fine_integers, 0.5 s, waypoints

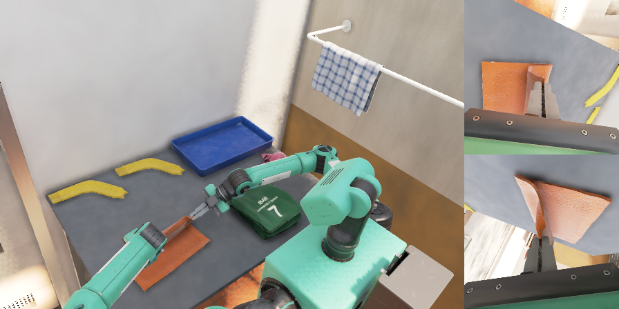R 563 43 99, 27 76 -60, -87 -7 -48, 3. L 539 307 105, 50 4 -86, 86 7 50, 2. Base. Camera -155 619 1100, 55 -57 -61, -66 -74 9
56276,4302,9863,-17988,13161,3222,266,53861,30743,10473,18507,20110,5426,237,0,0,0

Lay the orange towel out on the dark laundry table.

53096,3977,6732,-17976,12305,1758,0,50323,30384,7204,17436,19093,6981,20,-1,-4,0
